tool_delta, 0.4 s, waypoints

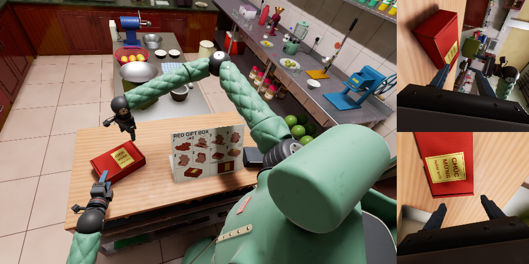R -277 825 662, -1 100 1, -78 -1 63, 81. L -305 823 398, -10 29 95, -3 -96 29, 60. Base. Camera 1006, 10 75 66, 99 -13 0

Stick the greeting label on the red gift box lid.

R548466554498500512500 L501500499500500500500 B500500500
